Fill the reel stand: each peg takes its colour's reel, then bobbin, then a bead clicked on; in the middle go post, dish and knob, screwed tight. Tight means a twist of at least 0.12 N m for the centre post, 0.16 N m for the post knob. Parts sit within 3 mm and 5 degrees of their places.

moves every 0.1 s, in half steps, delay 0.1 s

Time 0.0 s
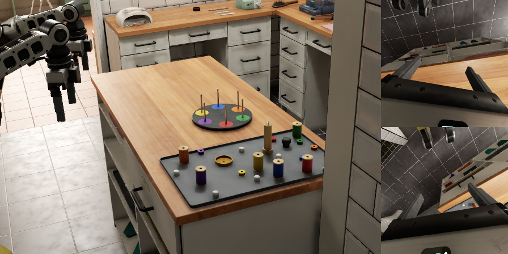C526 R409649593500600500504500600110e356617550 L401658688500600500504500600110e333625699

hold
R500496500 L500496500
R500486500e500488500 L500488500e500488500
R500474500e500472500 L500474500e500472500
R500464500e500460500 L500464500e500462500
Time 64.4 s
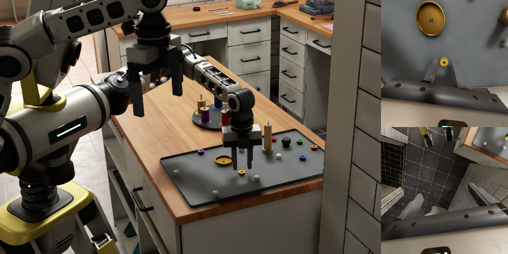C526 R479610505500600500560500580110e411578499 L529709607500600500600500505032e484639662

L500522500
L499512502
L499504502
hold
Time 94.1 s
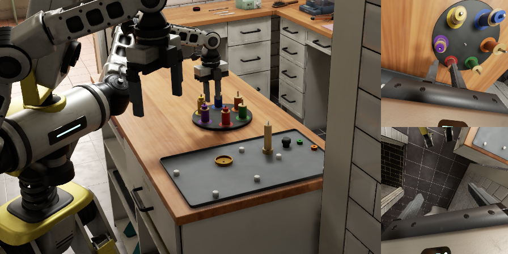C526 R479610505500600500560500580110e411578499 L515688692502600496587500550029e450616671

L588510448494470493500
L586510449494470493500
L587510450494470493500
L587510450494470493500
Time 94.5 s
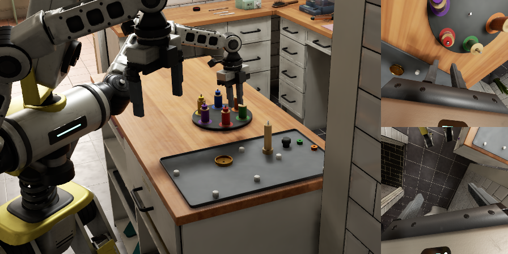C526 R479610505500600500560500580110e411578499 L532690682506600493575500566029e460619670

L587510450494470493500
L587510450495470492500
L587510450495470492500
L587510450496470492500
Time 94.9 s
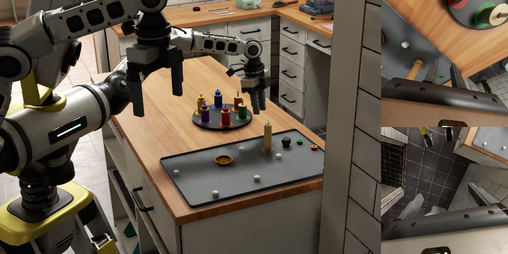C526 R479610505500600500560500580110e411578499 L552692670513599491558500582029e474626667

L587512450496470492500
L585518451496470492500
L578534457496472492500
L568548461498476493500
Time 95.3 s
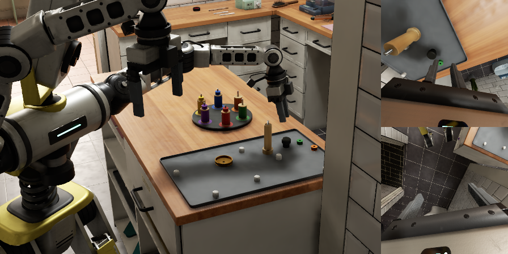C526 R479610505500600500560500580110e411578499 L571695659520598491538500593029e487639660

L543552476500486494500
L521544491501494496500
L506526500501498498500
hold
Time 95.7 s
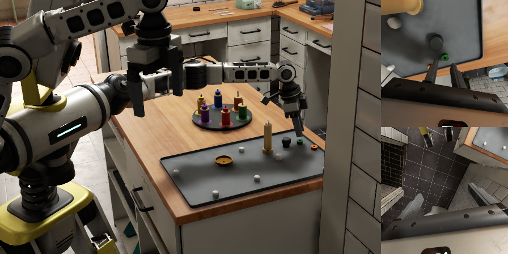C526 R479610505500600500560500580110e411578499 L581706653525597493526500597029e495650652

hold
hold
L500512500
L501526498
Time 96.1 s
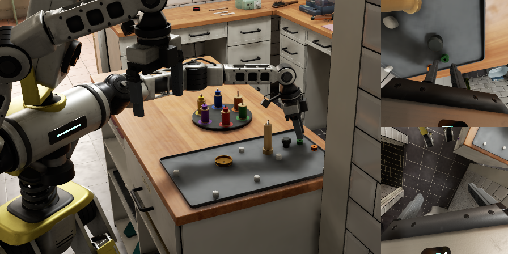C526 R479610505500600500560500580110e411578499 L581707654525597493526500597029e495650652

L501528498
L500522500
L500512500
L500504500
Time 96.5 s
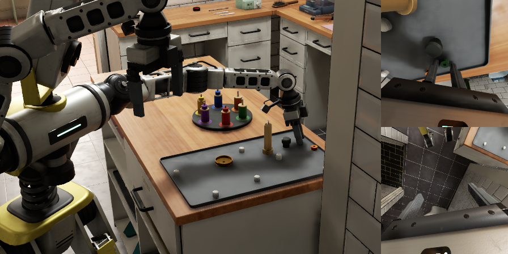C526 R479610505500600500560500580110e411578499 L581712653525597493526500597029e496651651

hold
L500500500500500500486
hold
hold
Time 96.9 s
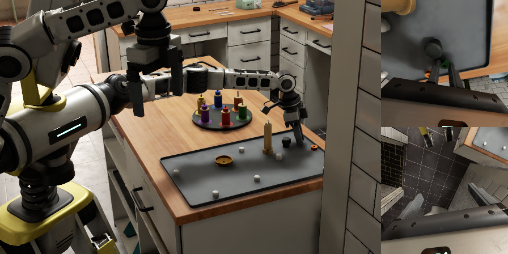C526 R479610505500600500560500580110e411578499 L581712653525597493526500597019e496652651

hold
hold
L500500500500500500494
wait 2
L481490523
L462478545
L446466563
L440464569
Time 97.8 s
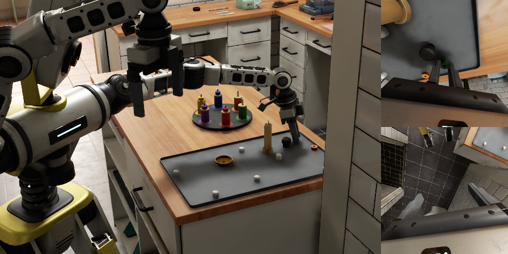C526 R480610505500600500560500580110e412578499 L577710658525597494526500597019e492647656

L438464573
L436464572
L436464572
L436464572
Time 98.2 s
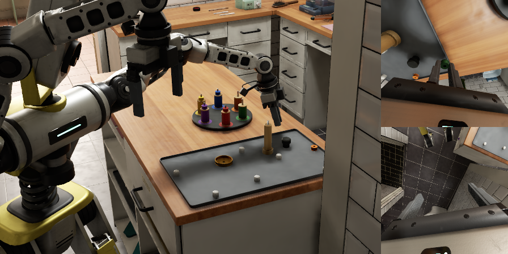C526 R479610505500600500560500580110e411578499 L563703674525597493526500597019e482629662

L436466572
L438466573
L439466571
L440466569
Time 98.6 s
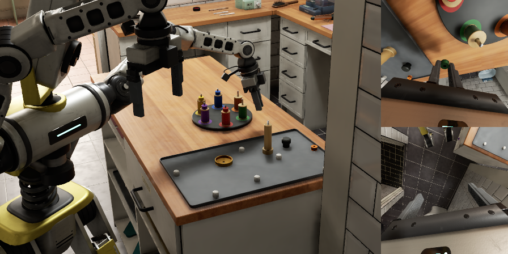C526 R479610505500600500560500580110e412578499 L548694692525596493526500597019e470620667

L451472556
L466482540
L483492522
L495498507
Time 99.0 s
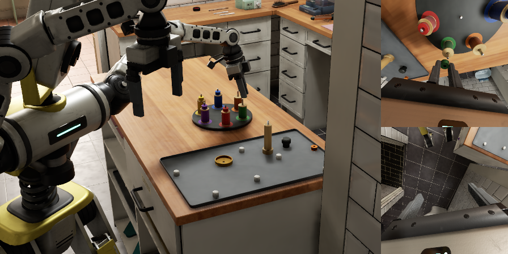C526 R479610505500600500560500580110e411578499 L539689703525596493526500597019e466619668

L500500500
hold
hold
L500508500
L500516500
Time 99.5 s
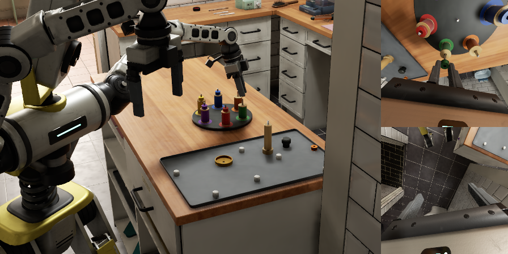C526 R479610505500600500560500580110e411578499 L538688704525597493526500597019e466619668

L501516498
L500514500
L500514500
L500516500
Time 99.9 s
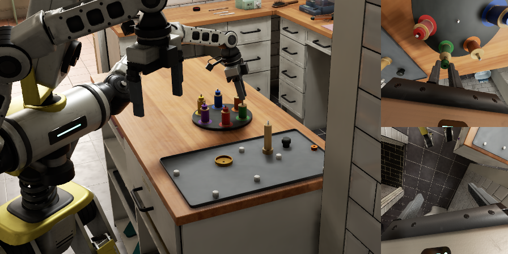C526 R479610505500600500560500580110e411578499 L538692704525597493526500597019e466621668

L500522500
L500526500
L500516500
L500506500
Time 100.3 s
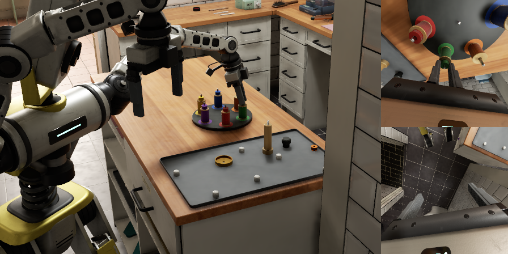C526 R479610505500600500560500580110e411578499 L538697704525597493526500597019e467623669

L500500500
hold
L500500500500500500511
hold
hold
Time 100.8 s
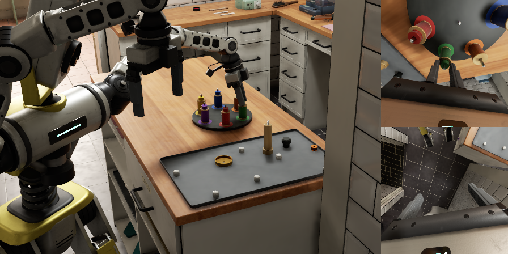C526 R479610505500600500560500580110e411578499 L538697704525597493526500597030e467623669

hold
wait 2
L503470497500498500500
L511444487501496498500
L531452463500488496500
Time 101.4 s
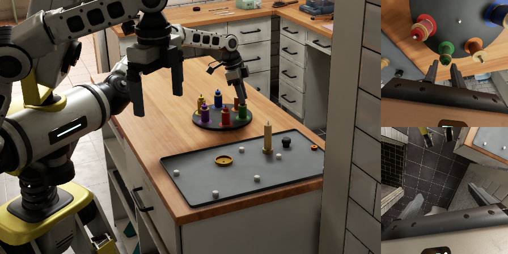C526 R480610505500600500560500580110e411578499 L539693703526596494525500597030e467622669

L554470437498478493500e510466485
L564480426499474491500e518466481
L565480424499474491500e520472480
L565480424498476489500e525478479
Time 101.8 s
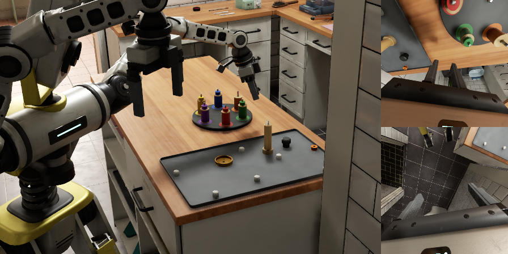C526 R480610505500600500560500580110e411578499 L550686690531595498509499600030e468615666

L564482426498476489500e531478475
L564482426499474491500
L564480426499474491500
L564480426502474490500
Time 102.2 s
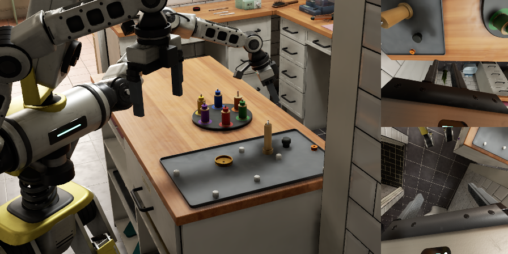C526 R479610505500600500560500580110e411578499 L564681673538593504490500599030e475610660

L564480428502474490500e548478452
L564480426502474490500e552478442
L564482426502474490500e554482435
L564500428502474490500
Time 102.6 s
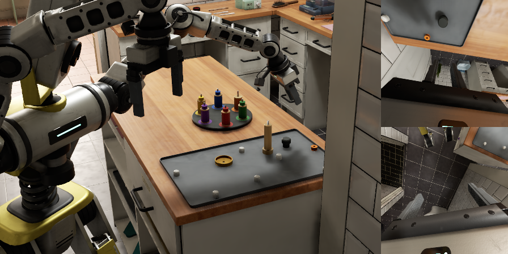C526 R479610505500600500560500580110e411578499 L579677657542590514470499595030e485605649

L559522435502476490500
L542556450502482494500
L526582469501490496500
L511596487e537540471
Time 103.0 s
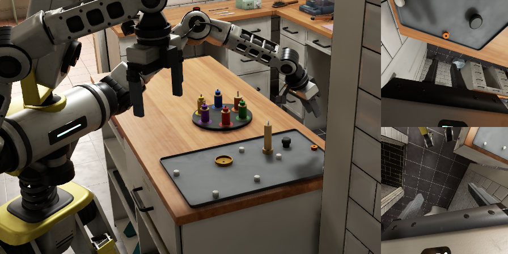C526 R479610505500600500560500580110e411578499 L590685643544587522455499590030e498607634

L503596499
L499578502
L499556502
L499528502
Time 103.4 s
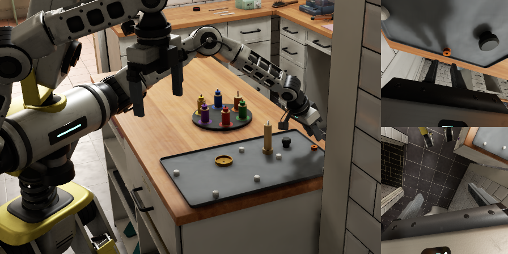C526 R479610505500600500560500580110e411578499 L591704643545587523455500589030e505616630

hold
hold
hold
hold
L500514500
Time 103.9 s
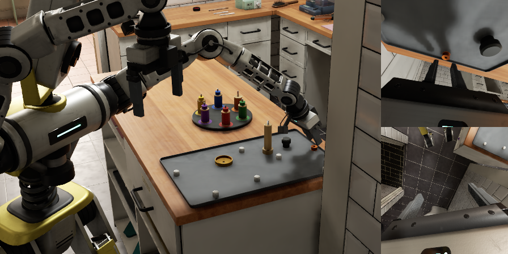C526 R479610505500600500560500580110e412578499 L590706643545587523455500589030e506618630

L500526500
L499530502
L499524502
L500512500
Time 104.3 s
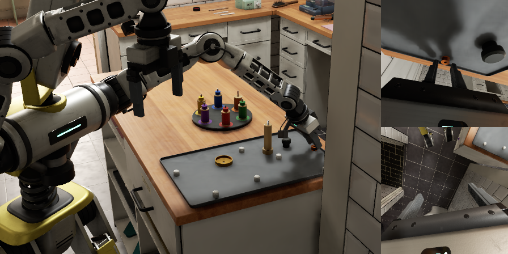C526 R479610505500600500560500580110e412578499 L590710643545587523455500589030e507621629

hold
hold
L500500500500498500485
hold
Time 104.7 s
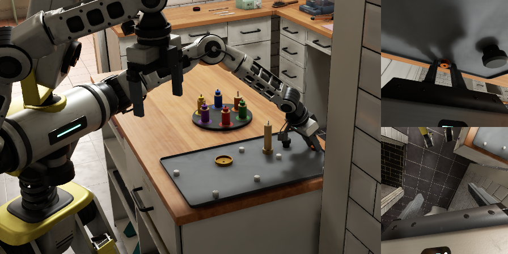C526 R479610505500600500560500580110e412578499 L590712643545587523455500589030e507622629

L500500500500500500500
hold
L500500500500500500495
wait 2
L500470500
L500436500e482458508
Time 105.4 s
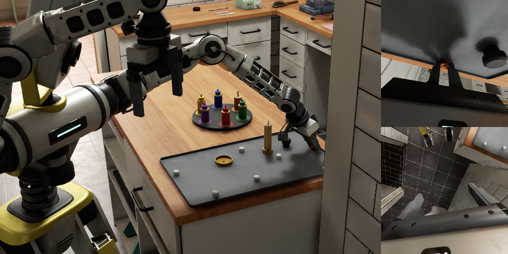C526 R479610505500600500560500580110e412578499 L590712643545587523454500589019e508622629

L497412501e474448512
L491408512e470448518
L472438541e461458536
L454474570e455472551
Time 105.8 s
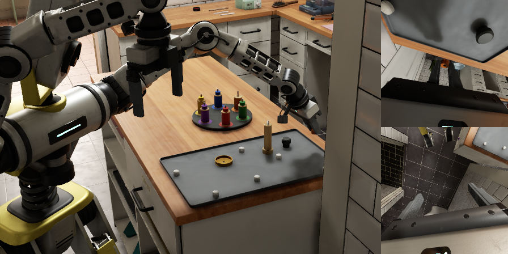C526 R479610505500600500560500580110e411578499 L590695644545586523454500589019e502612632

L444494586e452482554
L442496587e451484552
L440496584e449488549
L442496585e451492546
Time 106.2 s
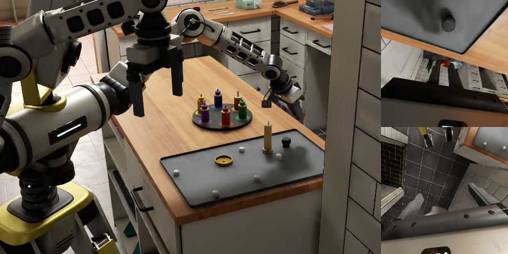C526 R479610505500600500560500580110e412578499 L578691661545587522455500589019e492606644

L442498587e450496543
L442496585e450500541
L442496585e449502539
L442494587e450506537
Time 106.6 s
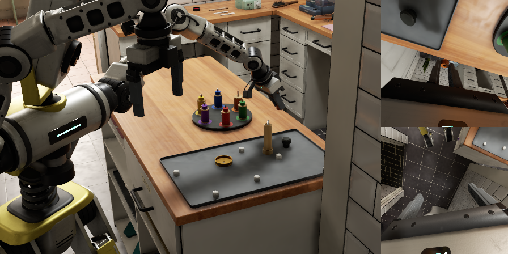C526 R479610505500600500560500580110e412578499 L565690680545587522455501589019e480606654

L442494587e451510535
L442496587e451514533
L442496587
L442496585
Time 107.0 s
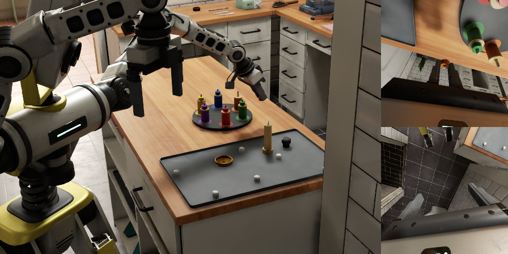C526 R479610505500600501560500580110e412578499 L553689699545586522455501589019e469608662

L442494585
L446494582
L456496567
L467498547
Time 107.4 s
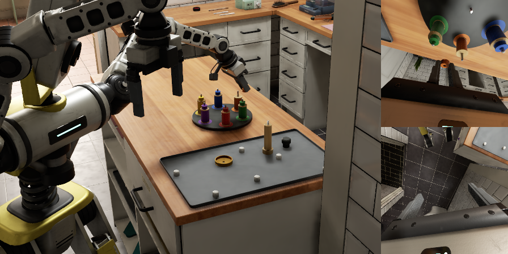C526 R479610505500600500560500580110e411578499 L540688718545586522455501589019e459614668

L482498525
hold
hold
hold
